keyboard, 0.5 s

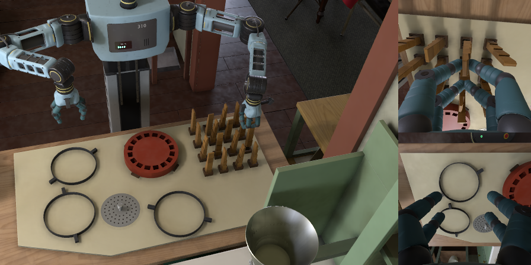R -381 1316 1185, 0 100 0, 96 0 28, 65, tips 19 -40 131, 19 41 131, -19 41 131, -19 -40 131. L 298 1410 1265, 0 100 0, 33 0 -94, 1, tips 19 10 130, 19 -8 130, -19 -5 130, -19 5 130. Base. Camera 2455, 5 76 65, 100 -7 0

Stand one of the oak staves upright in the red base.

R> x1 L> a26 r101 s10 e1 x1
